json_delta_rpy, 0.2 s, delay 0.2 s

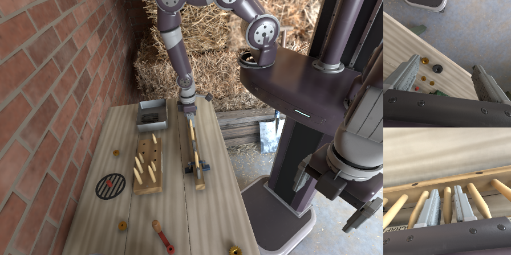R 275 -327 79, -1 0 -100, 47 89 0, 27. L 322 245 275, 0 0 -100, 0 100 0, 94. Base. Camera 624 290 684, -37 -65 -67, -83 56 -9

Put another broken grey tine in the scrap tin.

{"right": {"position": {"x": -12.5, "y": 22.1, "z": 5.7}, "rotation": {"roll": 0.1, "pitch": -0.3, "yaw": 0.5}}, "left": {"position": {"x": -0.4, "y": -0.3, "z": 0.2}}}
